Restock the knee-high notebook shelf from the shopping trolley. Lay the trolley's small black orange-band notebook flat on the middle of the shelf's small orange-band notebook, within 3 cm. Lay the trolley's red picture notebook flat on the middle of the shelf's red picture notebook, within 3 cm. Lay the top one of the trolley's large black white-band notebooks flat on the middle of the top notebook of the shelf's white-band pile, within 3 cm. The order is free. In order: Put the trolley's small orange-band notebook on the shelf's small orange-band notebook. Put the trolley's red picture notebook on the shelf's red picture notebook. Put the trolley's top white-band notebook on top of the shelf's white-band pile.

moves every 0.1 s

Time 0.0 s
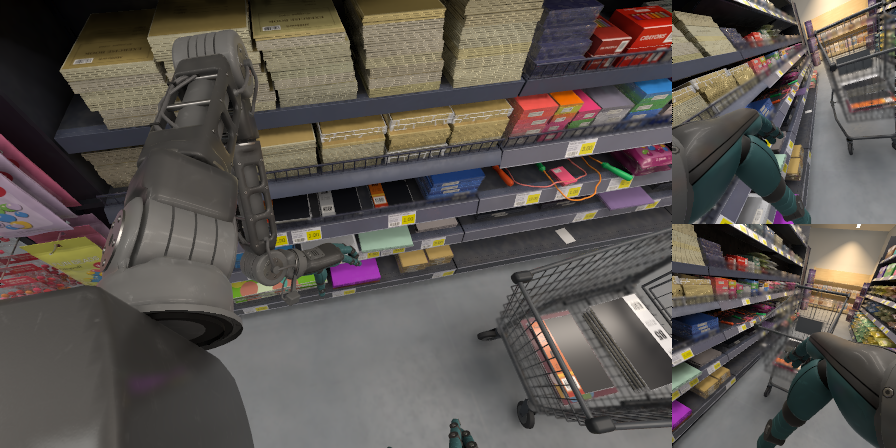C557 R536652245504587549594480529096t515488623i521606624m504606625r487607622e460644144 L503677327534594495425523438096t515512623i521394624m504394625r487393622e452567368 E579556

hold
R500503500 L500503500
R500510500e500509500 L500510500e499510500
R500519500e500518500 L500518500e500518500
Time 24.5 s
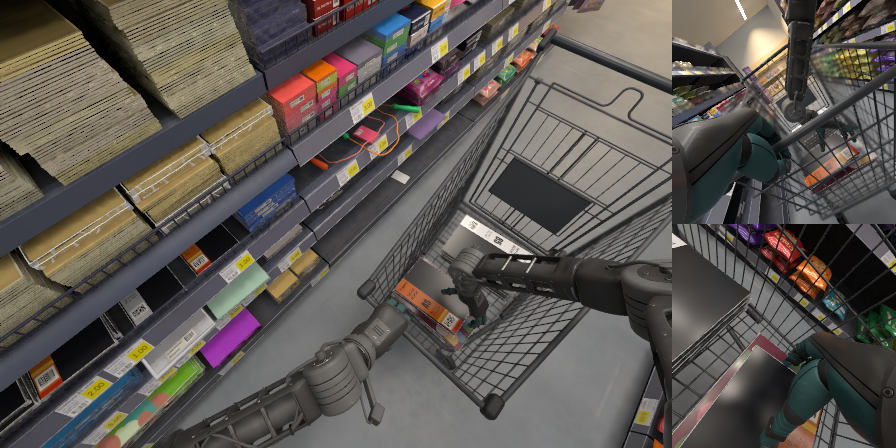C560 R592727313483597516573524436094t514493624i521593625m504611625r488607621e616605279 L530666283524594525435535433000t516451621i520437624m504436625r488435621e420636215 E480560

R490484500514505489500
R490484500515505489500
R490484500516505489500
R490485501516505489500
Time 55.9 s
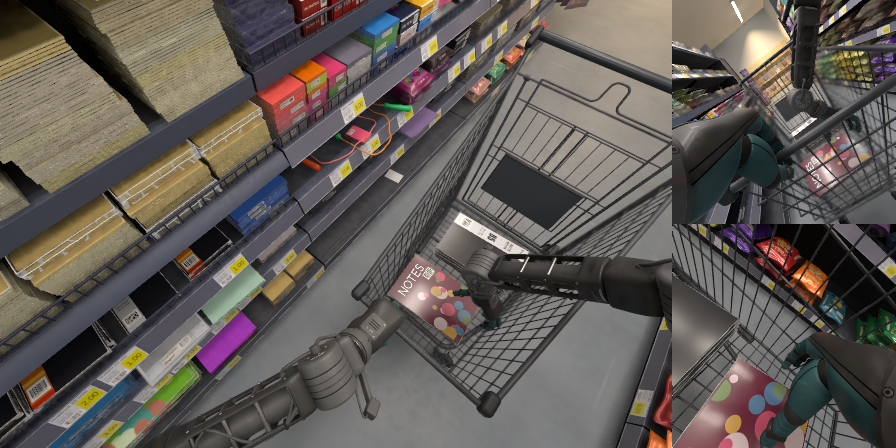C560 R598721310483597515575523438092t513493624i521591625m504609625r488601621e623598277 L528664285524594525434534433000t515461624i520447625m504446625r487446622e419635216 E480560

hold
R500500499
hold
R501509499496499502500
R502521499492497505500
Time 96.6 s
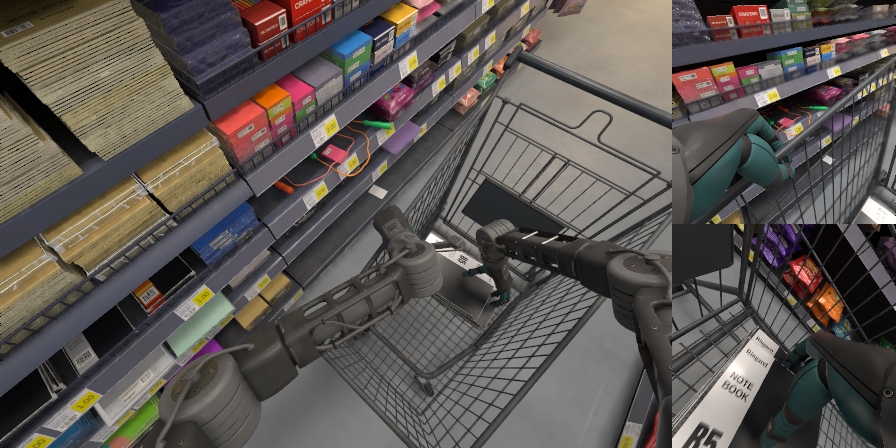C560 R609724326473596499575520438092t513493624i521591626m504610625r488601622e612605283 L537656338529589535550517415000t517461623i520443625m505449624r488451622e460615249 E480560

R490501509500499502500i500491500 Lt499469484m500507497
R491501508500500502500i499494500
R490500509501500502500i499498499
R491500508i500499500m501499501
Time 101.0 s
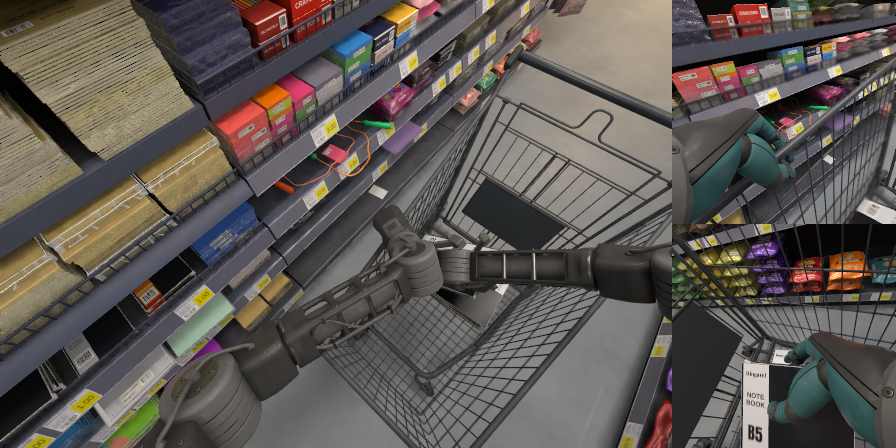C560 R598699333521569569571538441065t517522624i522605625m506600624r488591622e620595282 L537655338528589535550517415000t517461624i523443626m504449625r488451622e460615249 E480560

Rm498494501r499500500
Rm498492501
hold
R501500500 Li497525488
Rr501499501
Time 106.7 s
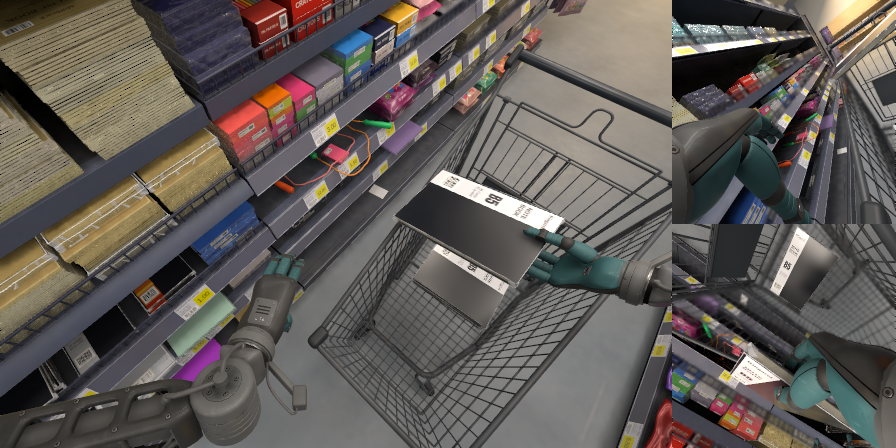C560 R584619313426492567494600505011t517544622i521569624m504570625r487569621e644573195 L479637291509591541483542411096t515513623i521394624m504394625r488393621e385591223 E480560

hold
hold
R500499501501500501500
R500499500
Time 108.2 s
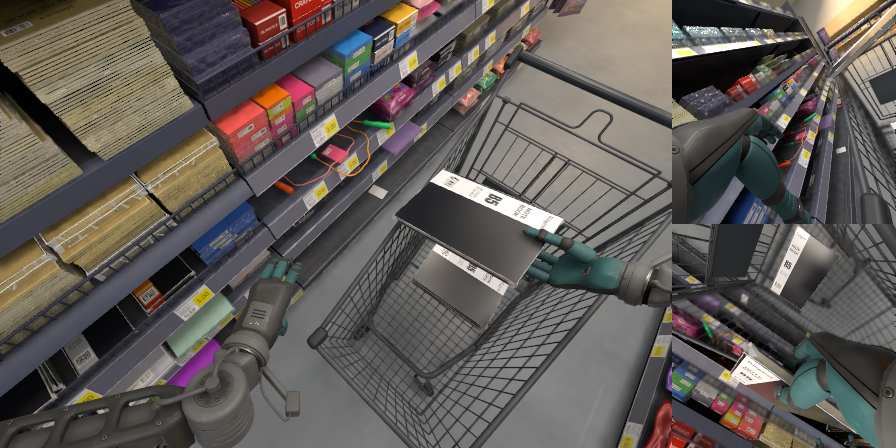C560 R584619313426492567494600506010t517544622i521570624m504570625r487569621e644574195 L478637290509591541482542411096t515513623i521394624m504394625r488393621e383590221 E480560

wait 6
Rt503530482
hold
hold
hold
hold
hold
Rt503530481i499483496
hold
hold
hold
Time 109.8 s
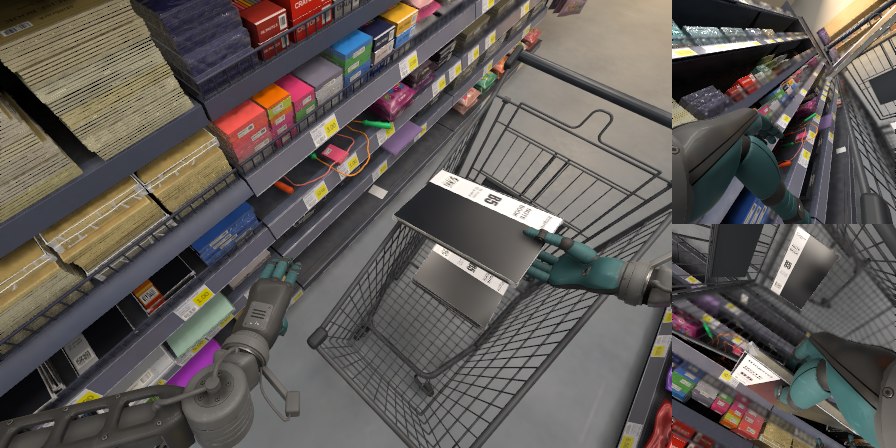C560 R584619313426492567494600506010t517545622i520570625m504570625r487569621e644574195 L478637290509591541482542411096t515513623i521394624m504394625r488393621e383590221 E480560

hold
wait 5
B500501500
Rt502530481r501498500 B498504502
B495508504
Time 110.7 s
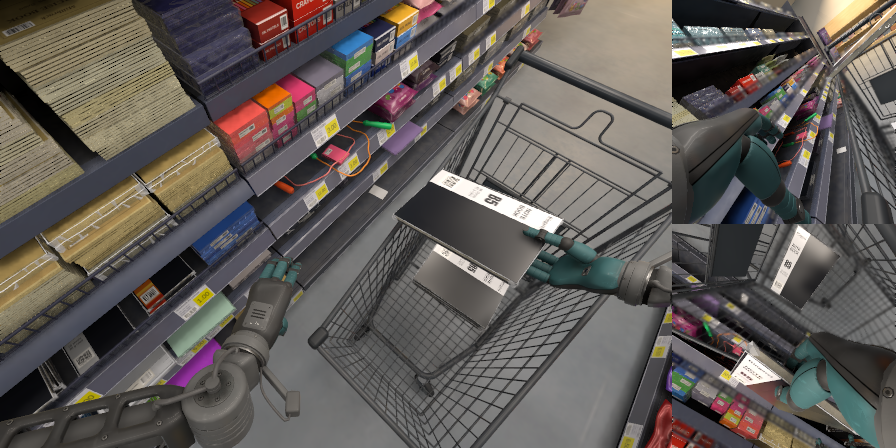C560 R584619313426492567494600506010t517545622i520570625m504570625r488569621e644574195 L478637291509591541482542411096t515513623i521394624m504394625r488393621e383590221 E480560

B493513506
B490519508
B487524510
B485529512
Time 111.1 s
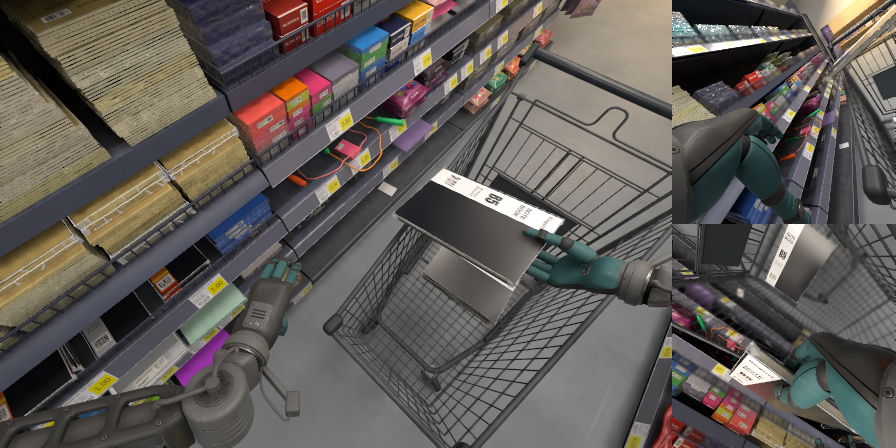C560 R584619313426492567494600506010t516545622i520570625m504570625r488569621e645574195 L478637291509591541482542411096t515513623i521394624m504394625r488393621e384590223 E480560

B483534514
B481538516
B479543518
B478547519
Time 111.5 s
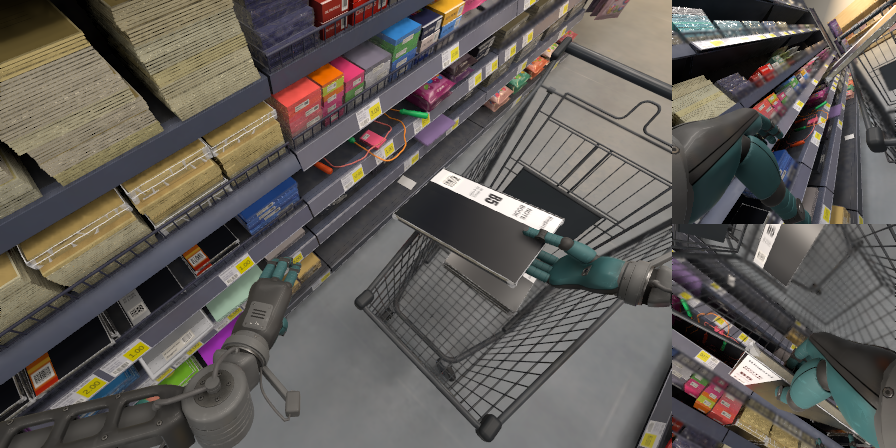C560 R584619313426492567494600506010t516545622i520570625m504570625r488569621e645574196 L478637291509591541482542411096t515513623i521394624m504394625r488393621e385590224 E480560

B476552521
B475556522
Rt503531480 B475559524
B475562525
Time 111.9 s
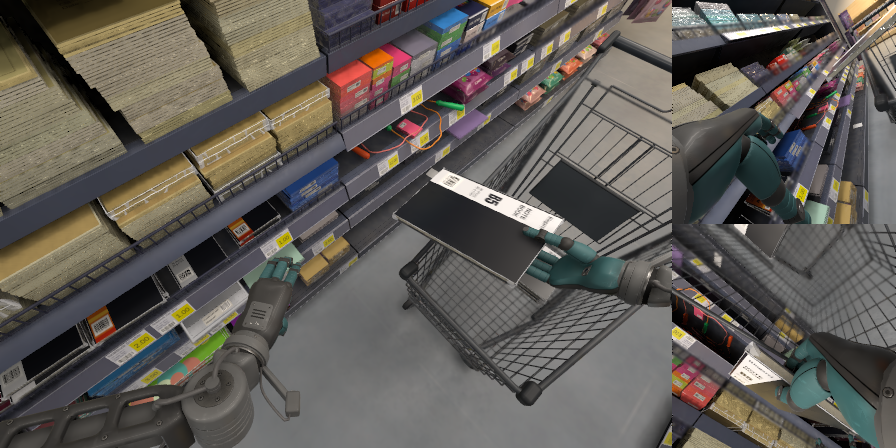C560 R584619313426492567494600506010t516545622i520570625m504570625r488569621e646574196 L478637290509591541482542411096t515513623i521394624m504394625r488393621e386590225 E480560

B475566526
B475569526
B476571527
B477573528
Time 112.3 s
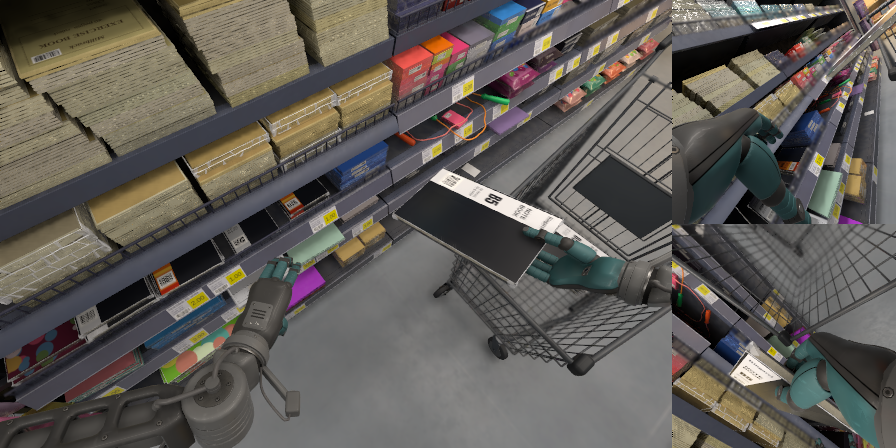C560 R584619313426492567494600505010t517545622i520570625m504570625r488569621e647574196 L478637290509591541482542411096t515513623i521394624m504394625r488393621e387590225 E480560

B478574528
B479575528
B481575528
B483575528
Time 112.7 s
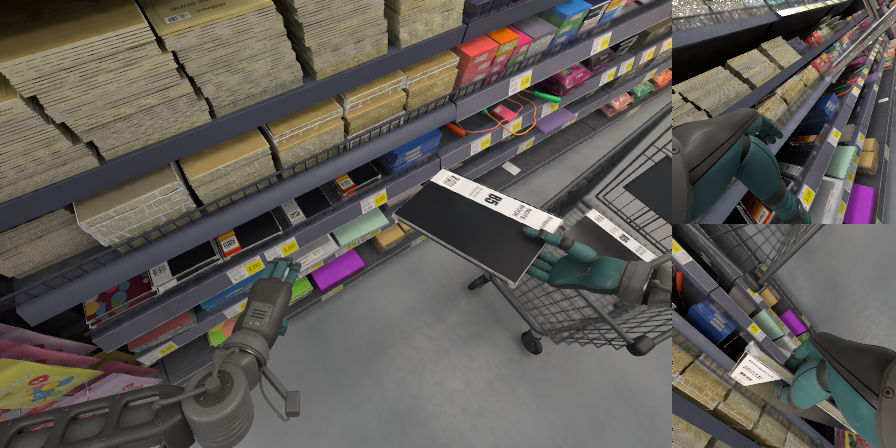C560 R584619313426492567494600505010t517545622i520570625m504570625r488569621e647574196 L478637290509591541482542411096t515513623i521394624m504394625r488393621e387590225 E480560

B485574528
B486573527
B488571527
B490569526
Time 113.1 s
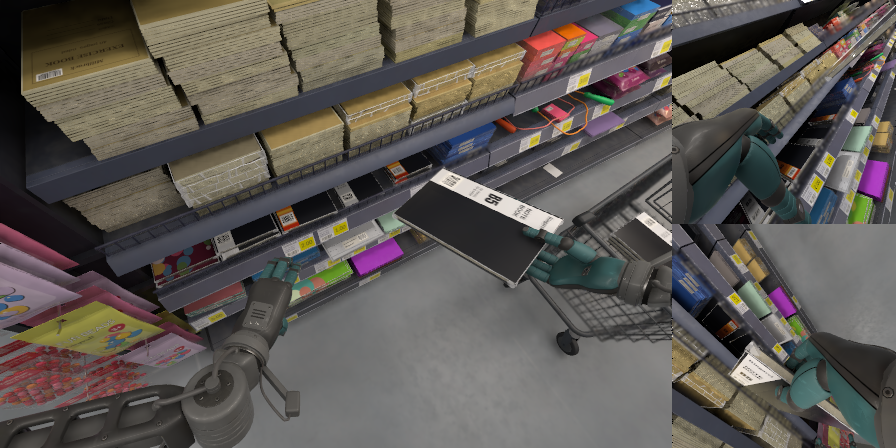C560 R584619313426492567494600505010t517545622i520570625m504570625r488569621e647574195 L478637290509591541482542411096t515513623i521394624m504394625r488393621e387590224 E480560

B491567525
B493564523
B495560522
B496555521
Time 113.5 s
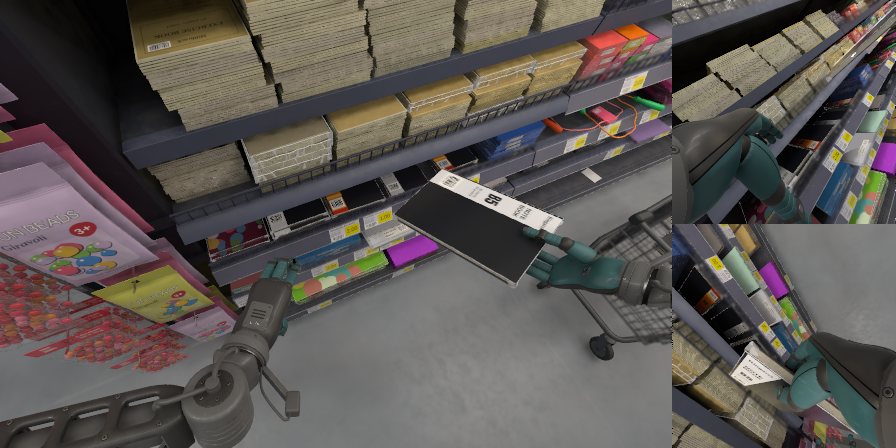C560 R584619313426492567494600506010t517545622i520570625m504570625r488569621e646574195 L478637290509591541482542411096t515513623i521394624m504394625r488393621e386590223 E480560

B497551519
B498547517
B498542515
B499537514
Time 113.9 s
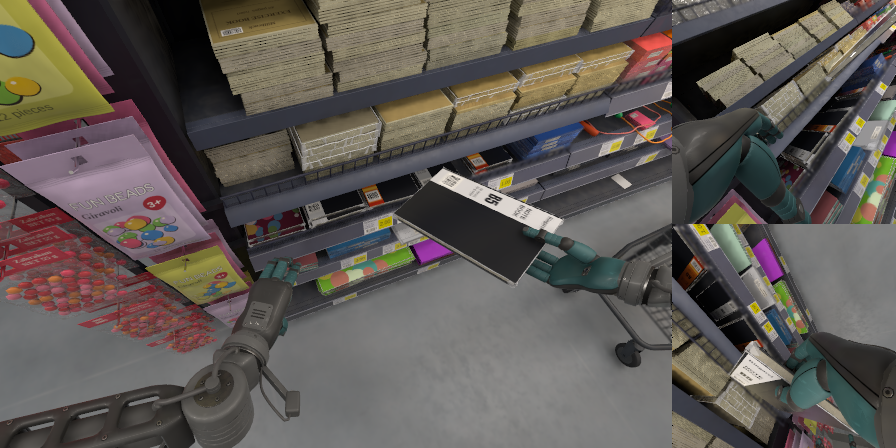C560 R584619313426492567494600506010t517545622i520570625m504570625r488569621e646574195 L478637290509591541482542411096t515513623i521394624m504394625r488393621e385590222 E480560

B500531512
B500526510
B500520508
B501514505
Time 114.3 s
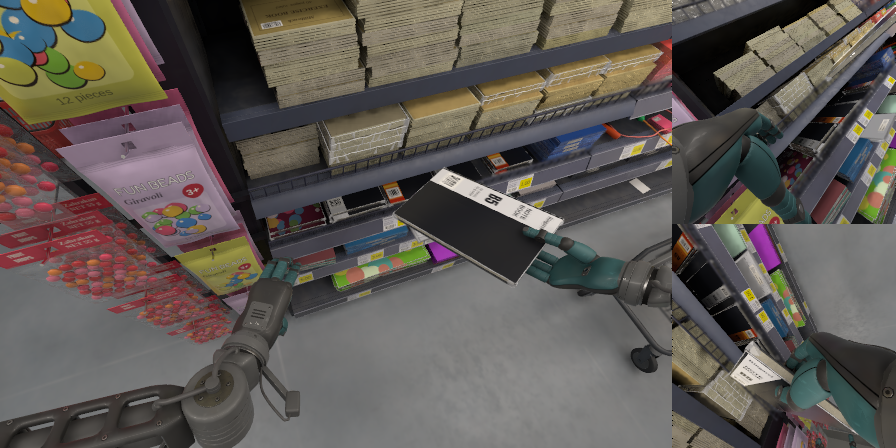C560 R584619313426492567494600506010t517545622i520570625m504570625r488569621e644574195 L478637290509591541482542411096t515513623i521394624m504394625r488393621e384590222 E480560

Rt503531479i501483496m500492498r500497499 B500508503
hold
R502499501501500501500 L502500500
hold
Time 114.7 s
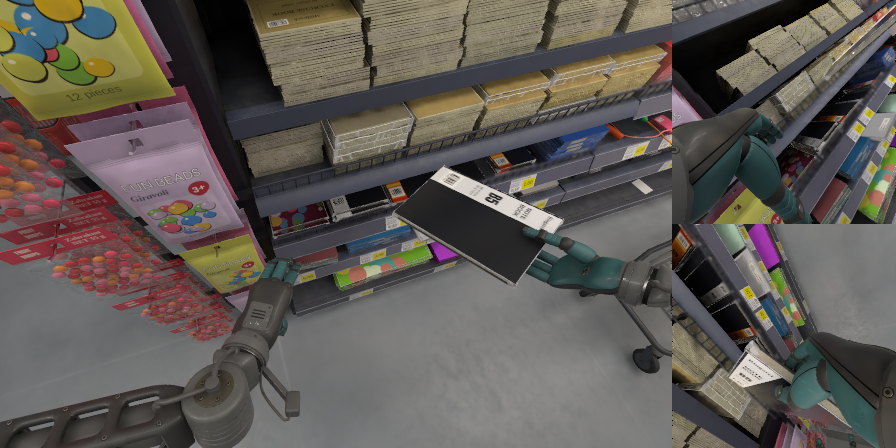C560 R584619313426491567494600506010t517545622i521571625m504571625r488569621e643574195 L478637290509591541482542411096t515513623i521394624m504394625r488393621e383590221 E480560

hold
R499499500
hold
hold
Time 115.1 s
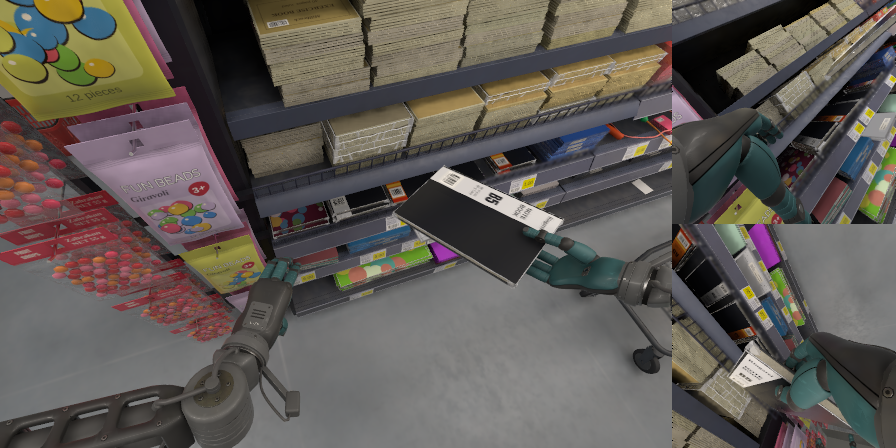C560 R584619313426491567494600506010t517545622i521571625m504571625r488569621e644574195 L478637290509591541482542411096t515513623i521394624m504394625r488393621e383590221 E480560

hold
hold
hold
hold
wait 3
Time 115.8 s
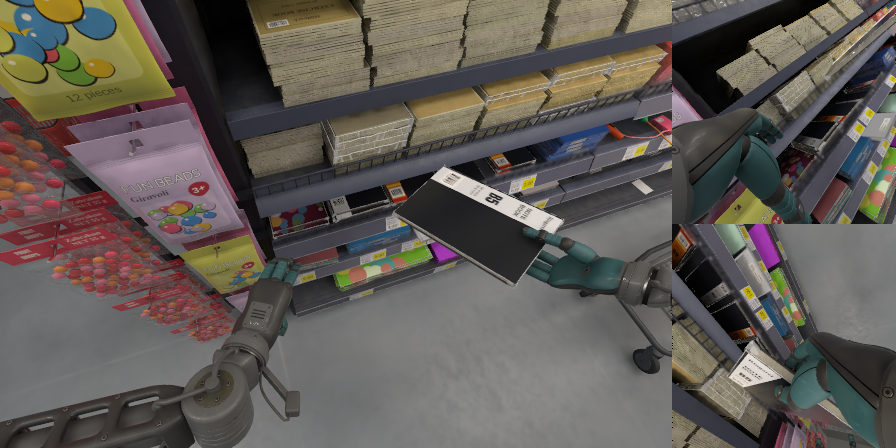C560 R584619313426491567494600506010t517545622i521571625m504571625r488569621e644574195 L478637290509591541482542411096t515513623i521394624m504394625r488393621e383590221 E480560

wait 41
Ri499483496m501491499r500497500
hold
hold
hold
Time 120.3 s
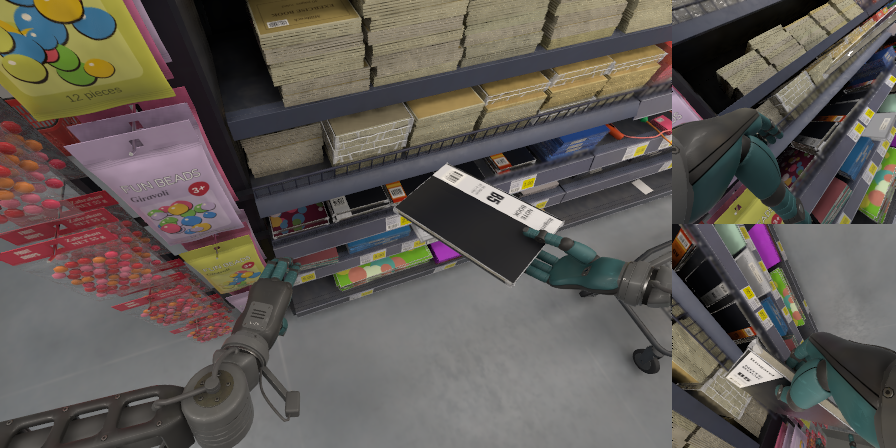C560 R584619313426491567494600506010t517546621i521571625m504571626r488570622e644574195 L478637290509591541482542411096t515513623i521394624m504394625r488393621e383590221 E480560

hold
hold
Rt503530480i499482495m501490497r500496499
hold
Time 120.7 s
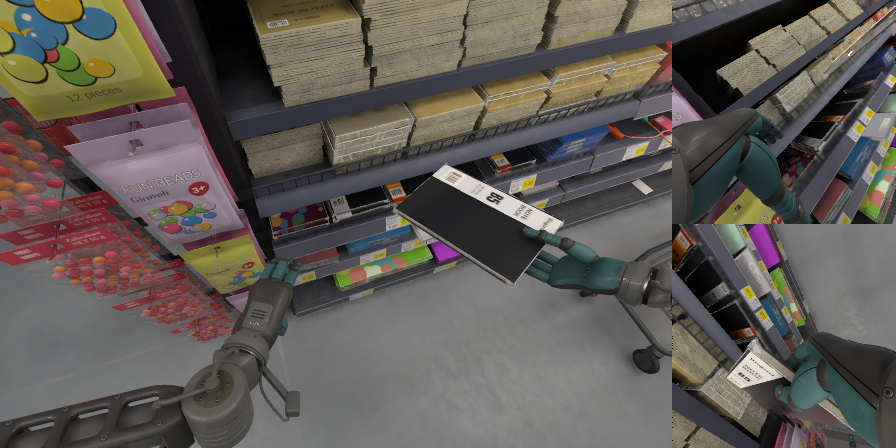C560 R584619313426491567494600506010t517546621i520571625m505571626r488570622e644574195 L478637290509591541482542411096t515513623i521394624m504394625r488393621e383590221 E480560

hold
hold
hold
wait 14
R499507498499502501500
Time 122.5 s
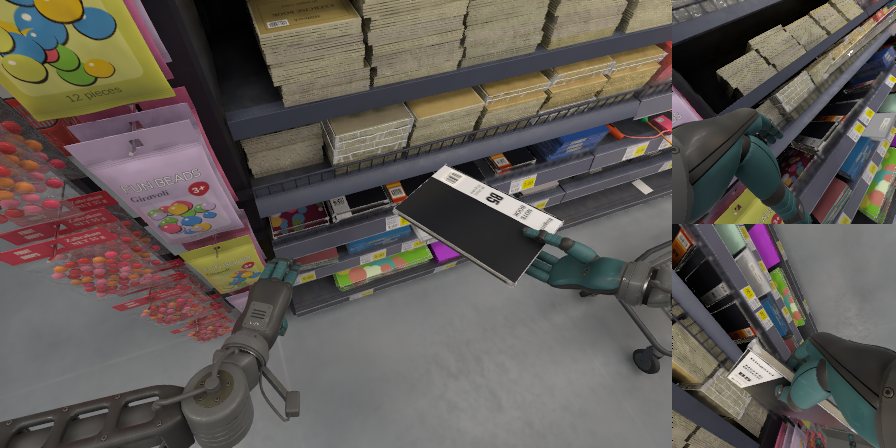C560 R584619313426491567494600506010t517546621i520571625m505571626r488569622e644574195 L478637290509591541482542411096t515513623i521394624m504394625r488393621e383590221 E480560

R498515495497504501500
R497525491495506500500
R496530489493507500500
R497527491495506500500
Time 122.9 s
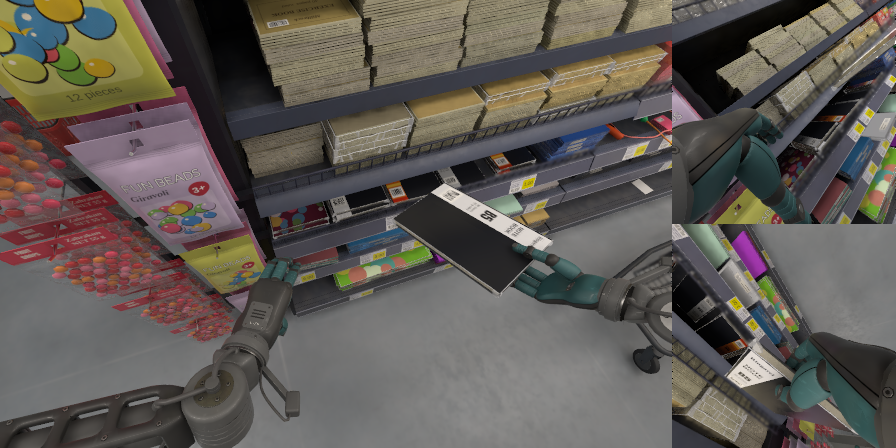C560 R583630309432498574494600498010t517546621i520571625m505571626r488569622e645568197 L478637290509591541482542411096t515513623i521394624m504394625r488393621e383590221 E480560

R498519494497505500500e504485514
R499515497498504499500e504488514
R498514497498503499500e504489515
R498514497499503500500e503494514
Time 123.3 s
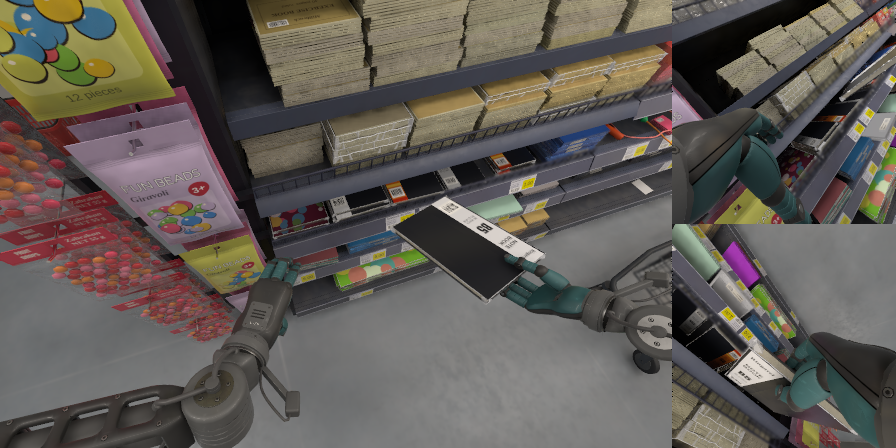C560 R583637308436502577496600494010t517546621i520571625m505571626r488569622e647562204 L478637290509591541482542411096t515513623i521394624m504394625r488393621e383590221 E480560

R499513497499503499500e504483522
R499513497498503499500e503472537
R499511499e500466548
R498510501500501500500e497470552
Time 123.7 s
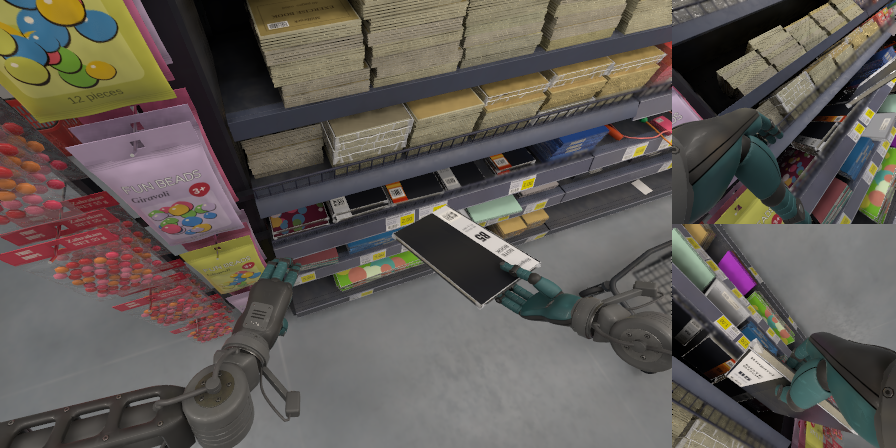C560 R583643306439505579498600492010t517546621i520571625m505571626r488569622e648551218 L478638290509591541482542411096t515513623i521394624m504394625r488393621e383590221 E480560

R494510500e495480548
R494510499501501500500e496491536
R496510499e499502520
R498510500501501499500e501507511
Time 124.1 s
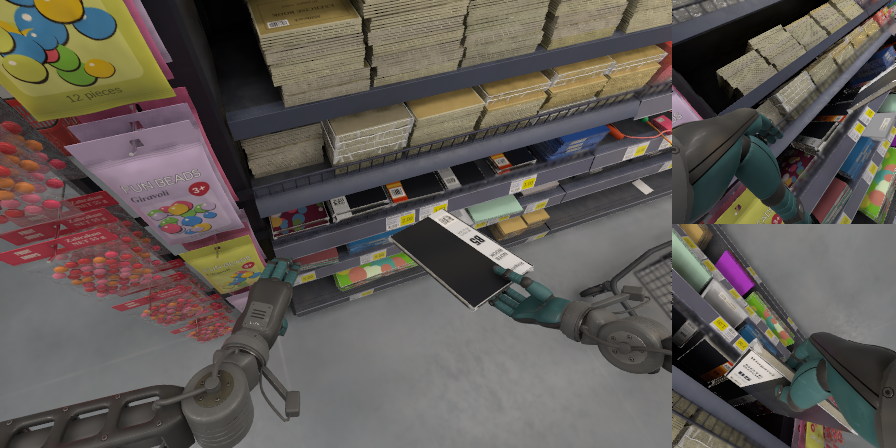C560 R581647306440506580499600492010t517546621i520571625m505571626r488569622e646546233 L478637290509591541482542411096t515513623i521394624m504394625r488393621e383590221 E480560

R499509500501501499500e501507509
R499510500501501499500e501507509
R498509500e501507508
R498509500501501499500i500483496m500491497r500496499e501508508
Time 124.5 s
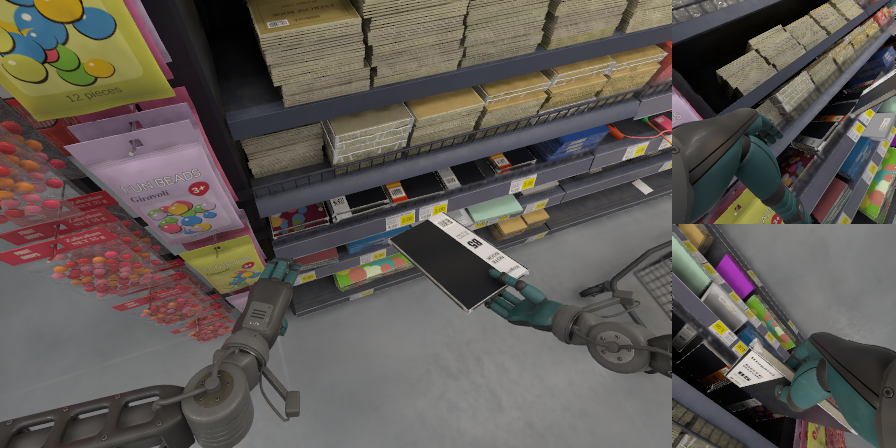C560 R581651306441507580501600492010t517546621i520571625m505571626r488569622e647549237 L478637290509591541482542411096t515513623i521394624m504394625r488393621e383590221 E480560

R498511499
R496525500502502497500
R492541500504503495500
R480548499506505495500
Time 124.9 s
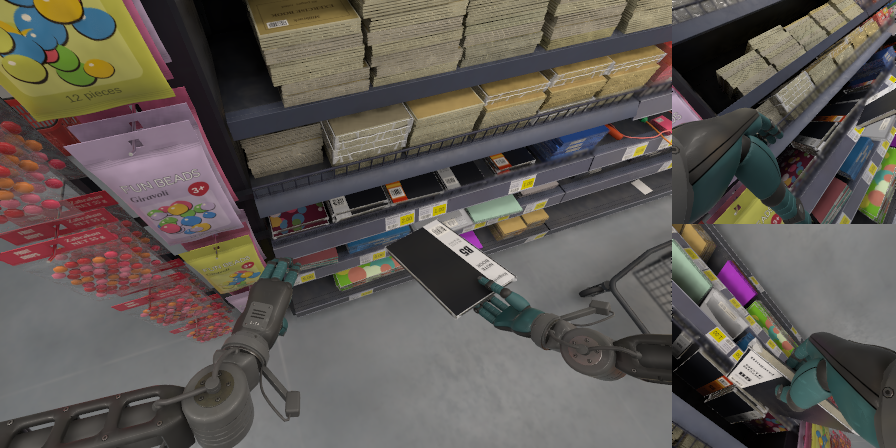C560 R579664306444507582507600496010t517546621i520571625m504571626r487569621e647558245 L478638290509591541482542411096t515513623i521394624m504394625r488393621e383590221 E480560

R468544498509507498500
R455529496511510503500
R446513495511512507500
R443501502511512509500
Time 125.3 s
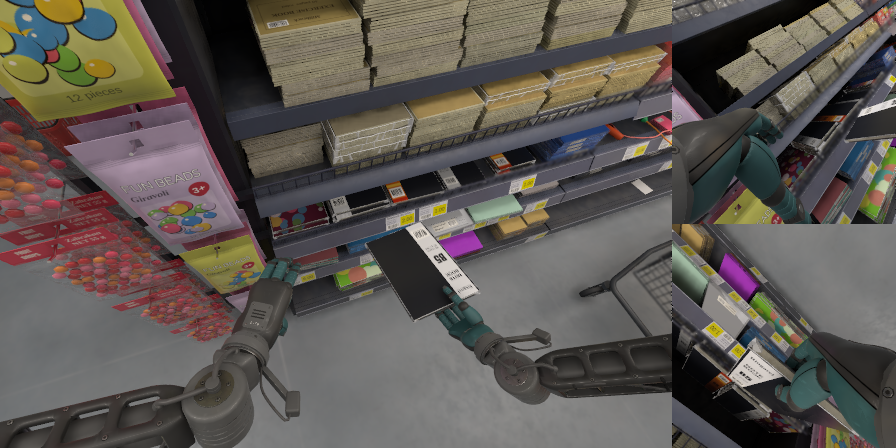C560 R561674305456494590503600509010t517546621i520571625m504571626r487569621e640585259 L478638290509591541482542411096t515513623i521394624m504394625r488393621e383590221 E480560

R444497512510510509500
R453497526508508507500
R463498540505505505500
R474500549503503503500
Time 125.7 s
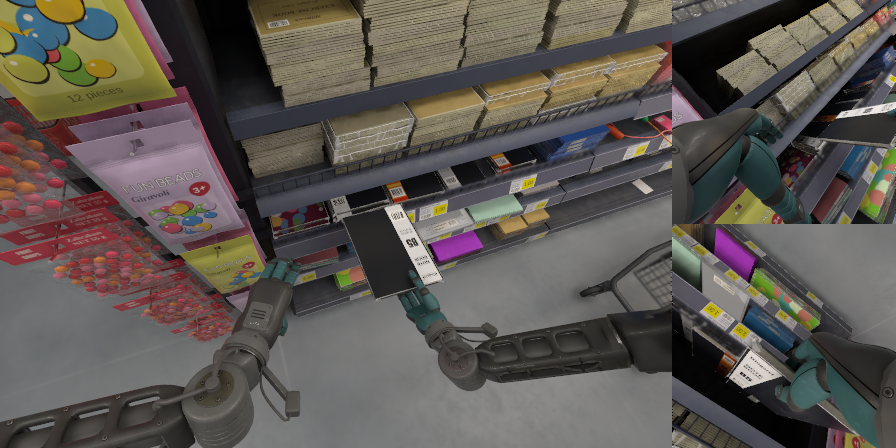C560 R543673317466482592496598517010t517546621i520571625m504571626r487569621e629603268 L478638290509591541482542411096t515513623i521394624m504394625r488393621e383590221 E480560

R481501554
R484501555500500501500
R484501555
R484501554499500500500
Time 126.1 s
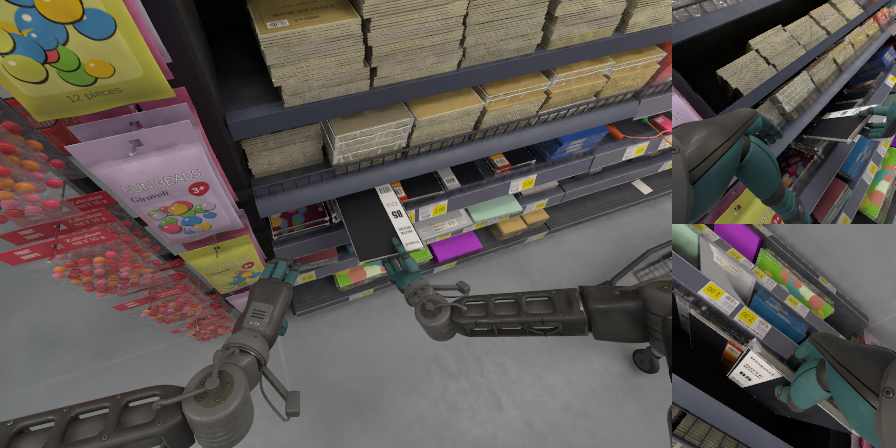C560 R536674339467482593495598517010t517546621i520571625m504571626r487569621e621606274 L478638290509591541482542411096t515513623i521394624m504394625r488393621e383590221 E480560

R484502554
R484502555
R484502555500500500500
R484502554499500500500e472502520
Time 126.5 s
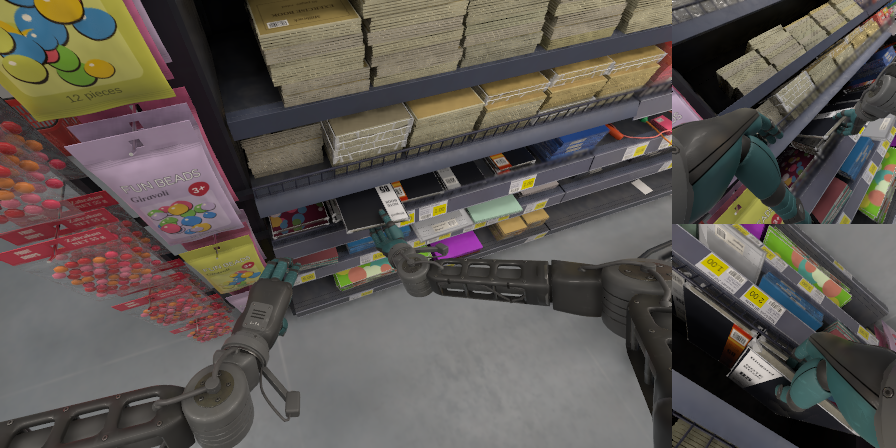C560 R529676362467484593496599515010t517546621i520571625m504571626r487569621e611609281 L478638290509591541482542411096t515513623i521394624m504394625r488393621e383590221 E480560

R484501554498500500500
R486501549498500500500
R488502542497500499500
R491503531496500499500
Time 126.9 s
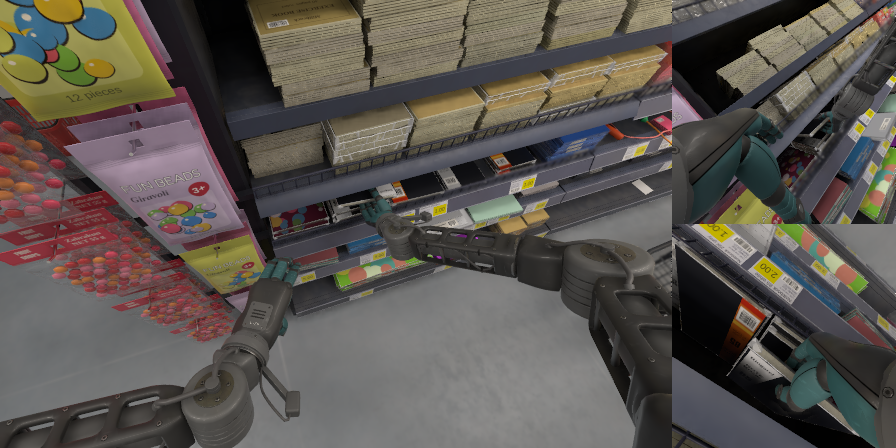C560 R524677381467489594498599511010t517546621i520571625m504571626r487569621e599609288 L478637290509591541482542411096t515513623i521394624m504394625r488393621e383590221 E480560

R493502523496500500500
R496500514498500500500
R499499506
Rt501530480m500491498r501496499
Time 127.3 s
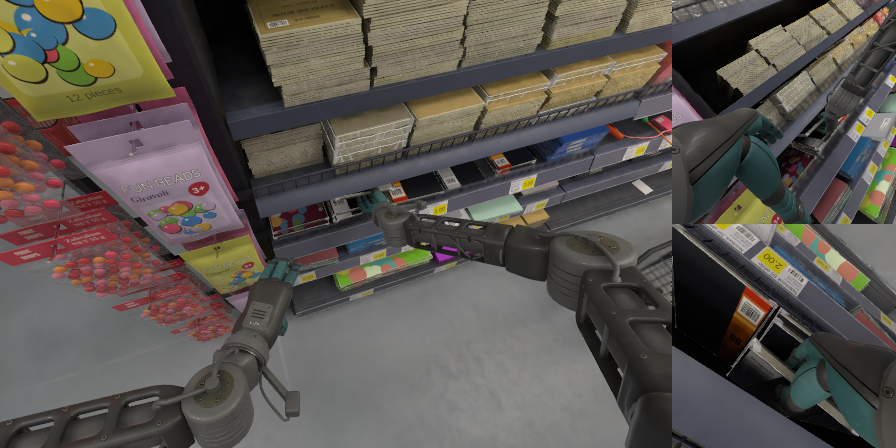C560 R522677386467492594498600507010t517546621i520571625m504571626r487569621e594608291 L478637290509591541482542411096t515513623i521394624m504394625r488393621e383590221 E480560

hold
hold
hold
R499499501
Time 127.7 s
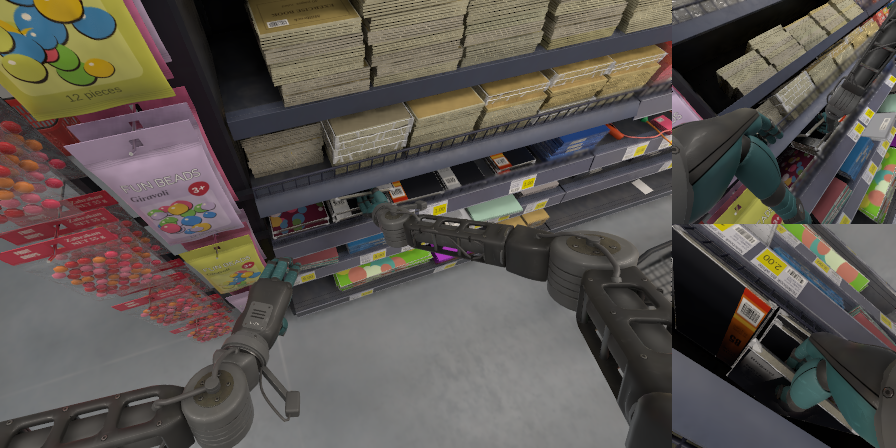C560 R522678386467493594498600507010t517546621i520571625m504571626r488569621e594608291 L478637290509591541482542411096t515513623i521394624m504394625r488393621e383590221 E480560

R498499501
hold
hold
hold
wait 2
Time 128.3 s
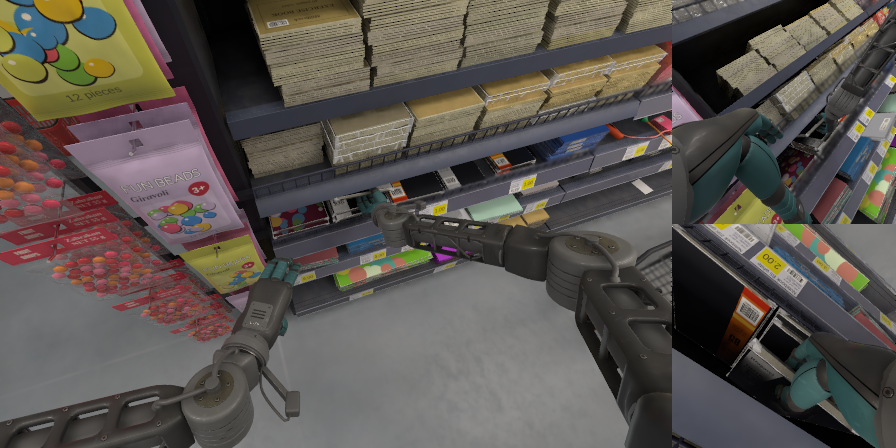C560 R522678386467493594498600507010t517546621i520571625m504571626r488569621e594608292 L478637290509591541482542411096t515513623i521394624m504394625r488393621e383590221 E480560

hold
Rt496505497i500505500m500510500r500509500
Rt493483501i499515501m500513502r501515502
Rt494484501i498515501m501515503r502515502
Rt497481502i497515499m501515501r503515500
